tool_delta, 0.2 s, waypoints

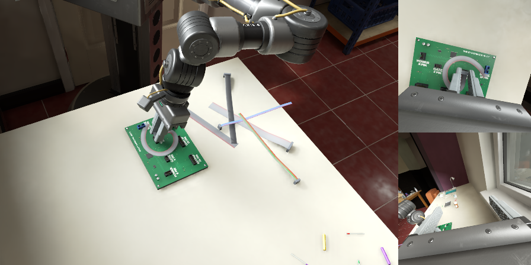R -362 400 572, 44 7 -90, -90 6 -44, 110. L -37 707 517, -27 95 -15, -49 0 87, 17. Camera 745, 8 80 60, 100 -10 0

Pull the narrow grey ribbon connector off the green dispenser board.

R500500500 L503500490500500500483
